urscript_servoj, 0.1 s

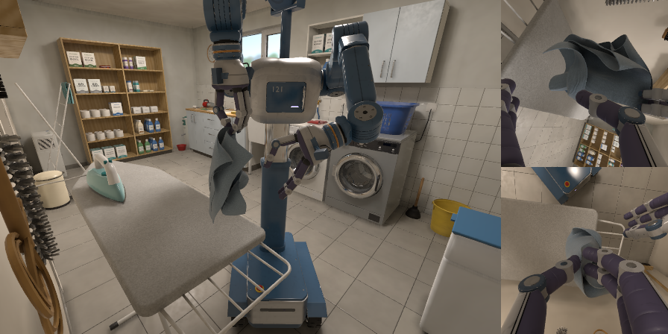R joints 143 -4 76 7 -70 -55, 601 -182 1197, -7 5 -100, 58 82 0, 0, tips 0 -11 146, 12 6 147, -12 6 147. L joints 117 -14 69 83 -69 50, 632 -99 1114, -3 -90 -43, -2 -43 90, 69, tips 0 -2 140, 12 -88 139, -12 -88 139. Torso joints 838. Camera 1152 -136 1296, -94 -1 -34, -1 100 0
servoj([2.4970, -0.0730, 1.3289, 0.1170, -1.2212, -0.9555]) # right
rq_move(255) # right
set_thumb([0.000, -0.011, 0.146]) # right
set_index([0.012, 0.006, 0.147]) # right
set_middle([-0.012, 0.006, 0.147]) # right
servoj([2.0480, -0.2452, 1.2045, 1.4421, -1.2120, 0.8788]) # left
rq_move(115) # left
set_thumb([0.000, -0.002, 0.140]) # left
set_index([0.012, -0.088, 0.139]) # left
set_middle([-0.012, -0.088, 0.139]) # left
set_torso([0.838])

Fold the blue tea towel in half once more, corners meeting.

servoj([2.4973, -0.0751, 1.3289, 0.1184, -1.2209, -0.9548]) # right
set_thumb([0.000, 0.016, 0.131]) # right
set_index([0.012, -0.014, 0.137]) # right
set_middle([-0.012, -0.014, 0.136]) # right
servoj([2.0196, -0.2736, 1.1793, 1.5039, -1.2276, 0.8661]) # left
rq_move(111) # left
set_thumb([0.000, -0.001, 0.140]) # left
set_index([0.012, -0.090, 0.139]) # left
set_middle([-0.012, -0.090, 0.139]) # left
